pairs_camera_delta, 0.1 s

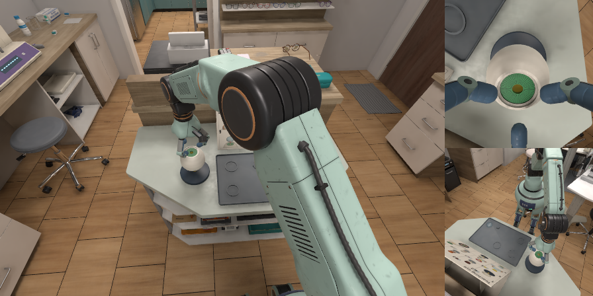R -117 -1 736, 1 65 76, -98 17 -13, 48, tips 0 -32 133, 28 16 133, -28 16 133. Base. Camera 718, 0 -65 -76

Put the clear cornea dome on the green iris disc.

position x=+0 y=+0 z=+0 grip=+7 thumb thumb_x=+0 thumb_y=-6 thumb_z=+5 index index_x=+6 index_y=+3 index_z=+5 middle middle_x=-6 middle_y=+3 middle_z=+5
